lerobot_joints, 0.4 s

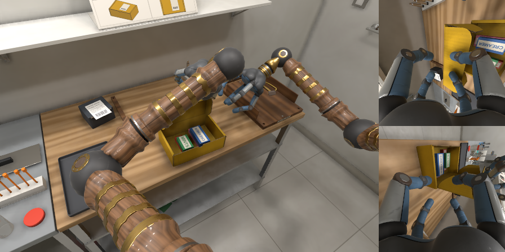R joints 55 48 -59 89 97 -90 -17, 717 -218 1007, 4 83 -55, 75 34 57, 75, tips 0 -47 179, 48 0 178, 0 47 179, -48 0 179. L joints 20 69 -73 114 30 -103 115, 747 -41 1118, 69 -3 -72, -54 -69 -49, 63, tips 0 41 179, 41 0 179, 0 -41 179, -42 0 179. Torso joints 345. Base. Camera 164 308 1607, 60 -36 -72, -49 -87 3
{"right_j1.pos": 55.0, "right_j2.pos": 48.5, "right_j3.pos": -58.9, "right_j4.pos": 88.5, "right_j5.pos": 97.2, "right_j6.pos": -90.4, "right_j7.pos": -17.0, "right_grip.pos": 39, "right_thumb_x.pos": 0.0, "right_thumb_y.pos": -47.4, "right_thumb_z.pos": 178.9, "right_index_x.pos": 48.1, "right_index_y.pos": -0.3, "right_index_z.pos": 178.5, "right_middle_x.pos": 0.1, "right_middle_y.pos": 47.4, "right_middle_z.pos": 178.7, "right_ring_x.pos": -47.6, "right_ring_y.pos": 0.1, "right_ring_z.pos": 178.7, "left_j1.pos": 20.4, "left_j2.pos": 68.6, "left_j3.pos": -73.4, "left_j4.pos": 114.0, "left_j5.pos": 30.4, "left_j6.pos": -103.0, "left_j7.pos": 115.3, "left_grip.pos": 32, "left_thumb_x.pos": 0.0, "left_thumb_y.pos": 41.3, "left_thumb_z.pos": 179.1, "left_index_x.pos": 41.4, "left_index_y.pos": -0.1, "left_index_z.pos": 178.9, "left_middle_x.pos": -0.1, "left_middle_y.pos": -41.5, "left_middle_z.pos": 178.9, "left_ring_x.pos": -42.2, "left_ring_y.pos": 0.0, "left_ring_z.pos": 179.2, "t1.pos": 345.5, "forward.pos": 0.0, "left.pos": 0.0, "turn_left.pos": 0.0}

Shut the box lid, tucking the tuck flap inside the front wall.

{"right_j1.pos": 59.5, "right_j2.pos": 48.6, "right_j3.pos": -66.0, "right_j4.pos": 98.4, "right_j5.pos": 87.2, "right_j6.pos": -92.4, "right_j7.pos": -12.8, "right_grip.pos": 39, "right_thumb_x.pos": 0.0, "right_thumb_y.pos": -47.5, "right_thumb_z.pos": 178.9, "right_index_x.pos": 47.5, "right_index_y.pos": -0.5, "right_index_z.pos": 178.4, "right_middle_x.pos": 0.0, "right_middle_y.pos": 46.8, "right_middle_z.pos": 178.6, "right_ring_x.pos": -47.5, "right_ring_y.pos": 0.2, "right_ring_z.pos": 178.7, "left_j1.pos": 20.3, "left_j2.pos": 68.6, "left_j3.pos": -73.6, "left_j4.pos": 113.8, "left_j5.pos": 30.2, "left_j6.pos": -102.9, "left_j7.pos": 115.3, "left_grip.pos": 36, "left_thumb_x.pos": 0.0, "left_thumb_y.pos": 46.9, "left_thumb_z.pos": 180.9, "left_index_x.pos": 41.9, "left_index_y.pos": -0.1, "left_index_z.pos": 179.3, "left_middle_x.pos": -0.1, "left_middle_y.pos": -41.9, "left_middle_z.pos": 179.0, "left_ring_x.pos": -41.8, "left_ring_y.pos": -0.2, "left_ring_z.pos": 179.2, "t1.pos": 345.6, "forward.pos": -0.1, "left.pos": -0.1, "turn_left.pos": 0.0}
